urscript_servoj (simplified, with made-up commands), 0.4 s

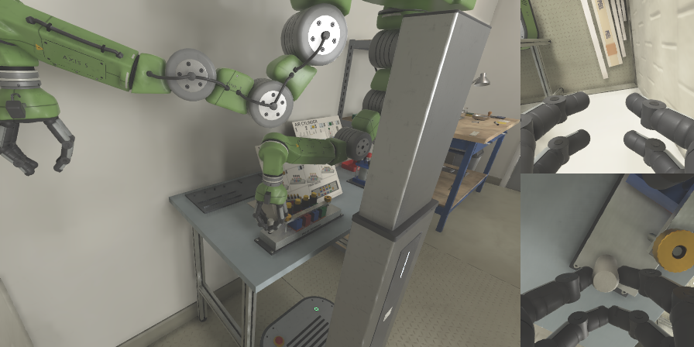R joints -79 -3 35 68 137 124 4, 161 215 80, 0 0 -100, -85 -53 0, 16, tips 19 -17 146, 18 15 146, -18 6 142, -18 -5 143. L joints 65 35 61 14 124 142 -41, 320 708 343, 0 0 -100, 19 98 1, 30, tips 19 23 147, 18 -23 147, -18 -23 146, -18 23 147. Torso joints 821. Base. Camera -329 687 551, 69 -60 -40, -64 -77 4
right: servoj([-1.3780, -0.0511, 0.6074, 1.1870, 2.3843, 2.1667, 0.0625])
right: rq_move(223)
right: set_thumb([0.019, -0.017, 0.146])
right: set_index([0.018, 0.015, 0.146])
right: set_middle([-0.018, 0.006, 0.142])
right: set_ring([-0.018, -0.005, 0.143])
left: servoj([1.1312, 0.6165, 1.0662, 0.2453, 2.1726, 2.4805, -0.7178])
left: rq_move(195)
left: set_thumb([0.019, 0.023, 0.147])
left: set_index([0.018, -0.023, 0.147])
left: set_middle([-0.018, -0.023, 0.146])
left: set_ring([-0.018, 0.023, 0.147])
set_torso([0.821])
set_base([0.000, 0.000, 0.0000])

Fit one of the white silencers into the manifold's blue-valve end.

right: servoj([-1.3774, -0.0457, 0.5921, 1.1837, 2.3993, 2.1426, 0.0765])
right: rq_move(253)
right: set_thumb([0.019, 0.000, 0.139])
right: set_index([0.018, -0.009, 0.135])
right: set_middle([-0.018, -0.007, 0.136])
right: set_ring([-0.018, 0.008, 0.136])
left: rq_move(196)
left: set_thumb([0.019, 0.022, 0.147])
left: set_middle([-0.018, -0.022, 0.145])
